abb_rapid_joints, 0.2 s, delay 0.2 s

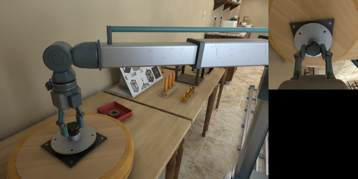R joints 45 91 254 254 0 -91 -132, 738 -681 933, 0 0 -100, -100 5 0, 46. Torso joints 651. Base. Camera 1007 -271 1270, -76 -50 -41, -55 83 0
MoveAbsJ [44.7,91.2,253.9,254.5,0.0,-91.3,-131.7], vmax, fine, tool0;
g_MoveTo 45.6;
Set_torso [650.9];
Set_base [0.0,0.0,0.0];

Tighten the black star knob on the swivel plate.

MoveAbsJ [44.7,91.2,253.8,254.3,0.1,-91.3,-77.3], vmax, fine, tool0;
g_MoveTo 35.7;
Set_base [-0.2,0.0,0.0];
